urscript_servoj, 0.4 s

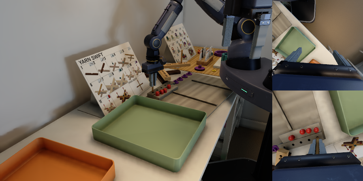R joints 3 49 -2 93 -28 40 80, 509 -224 84, 0 1 -100, 89 46 0, 9. L joints 3 8 0 87 -20 84 -1, 419 325 404, 0 0 -100, 0 100 0, 110. Torso joints 594. Base. Camera 749 803 540, -13 -90 -42, -99 16 -3
servoj([0.0503, 0.8635, -0.0429, 1.6159, -0.4901, 0.6967, 1.3970]) # right
rq_move(234) # right
servoj([0.0563, 0.1367, 0.0042, 1.5192, -0.3512, 1.4728, -0.0197]) # left
rq_move(0) # left
set_torso([0.594])
set_base([0.000, 0.000, 0.0000])

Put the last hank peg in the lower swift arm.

servoj([0.0912, 0.6522, -0.0165, 1.7009, -0.4627, 0.8102, 1.3121]) # right
rq_move(255) # right
set_base([0.000, 0.000, 0.0002])
